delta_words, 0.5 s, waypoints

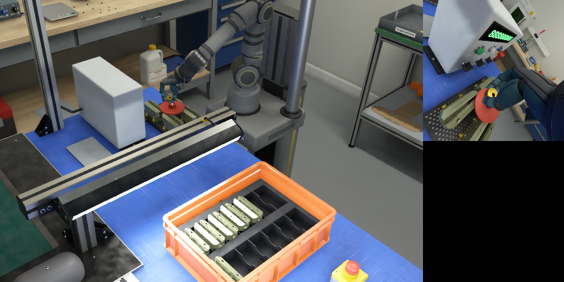R -129 907 1484, -2 100 6, -84 -4 54, 19, tips 14 23 104, 17 52 105, 3 56 105. Base. Camera 1051, 2 59 80, 100 -3 0

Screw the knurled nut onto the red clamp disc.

R right 4 down 21 away 50 cw 2 close 15t501524491i499487495m501489495 B500500500
